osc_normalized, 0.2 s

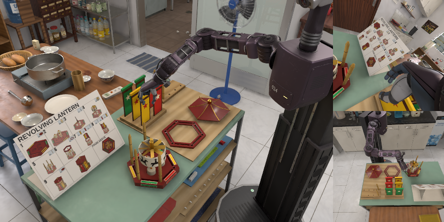R 544 -345 234, 3 6 -100, 90 -44 0, 29, tips 13 18 105, 20 61 106, 6 60 105, -8 34 55, -18 33 50. Base. Camera 894 700 1049, -30 -72 -62, -92 39 0

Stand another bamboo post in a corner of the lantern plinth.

[-0.155, -0.251, 0.039, -0.015, 0.003, -0.024, 0.26, 0.000, 0.000, 0.000, 0.000, 0.000, 0.000, 0.000, 0.000, 0.000, 0.000, 0.000, 0.000, 0.000, 0.000, 0.000, 0.000, 0.000, 0.000]
